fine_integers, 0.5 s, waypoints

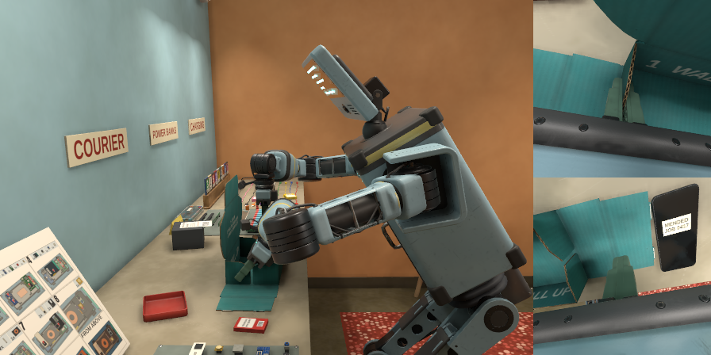R 476 -197 93, 0 3 -100, 2 -100 -3, 0. L 512 129 29, 65 0 -76, 1 -100 0, 3. Base. Camera 292 1267 494, 12 -98 -16, -99 -11 -4
47584,-19670,9277,-31114,-247,13,0,51244,12854,2890,-29473,-143,-10831,253,0,0,0

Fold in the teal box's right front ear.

48352,-24693,7031,-31310,-263,47,37,51300,12962,1857,-29456,-150,-10748,411,3,-19,-10
